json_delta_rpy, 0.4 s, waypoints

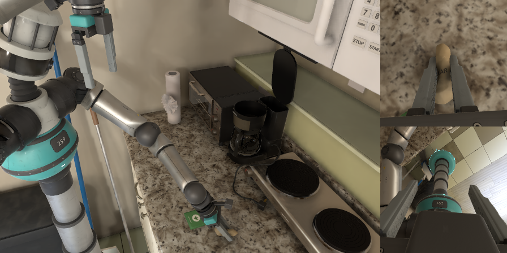R 277 1 627, 0 0 -100, 0 -100 0, 80. L 601 113 18, 53 10 -84, 18 -98 0, 17. Camera 676 -497 907, -28 77 -58, 94 34 0

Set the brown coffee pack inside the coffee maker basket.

{"right": {"position": {"x": 0.0, "y": 0.1, "z": 0.0}}, "left": {"position": {"x": -3.8, "y": 13.6, "z": 71.7}, "rotation": {"roll": 0.0, "pitch": -0.1, "yaw": 1.5}, "grip": 0.18}}
